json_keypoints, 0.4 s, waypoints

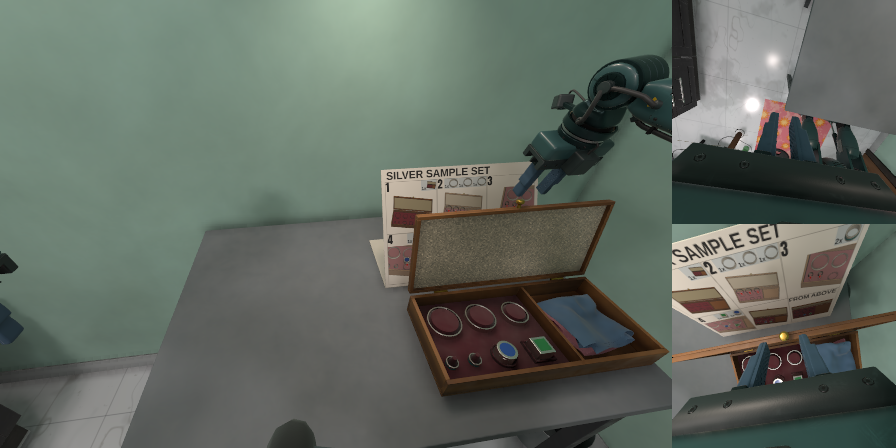R 536 -460 295, 30 0 -95, 2 -100 1, 42. L 339 349 282, -1 0 -100, 1 -100 0, 16. Base. Head -8 37. Camera 115 -11 568, 79 -11 -60, -13 -99 0
{"right": {"points": [500.7, -459.4, 409.5, 535.9, -429.0, 294.7, 536.8, -490.8, 295.2]}, "left": {"points": [340.2, 349.3, 401.8, 339.2, 331.2, 281.8, 338.9, 367.6, 281.8]}, "base": [0.0, 0.0, 0.000], "head": [-0.133, 0.650]}

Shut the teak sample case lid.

{"right": {"points": [509.4, -459.5, 371.5, 544.8, -429.0, 256.7, 545.7, -490.8, 257.3]}, "left": {"points": [340.2, 349.0, 401.7, 339.2, 331.0, 281.6, 339.0, 367.4, 281.7]}, "base": [0.0, -0.1, 0.000]}
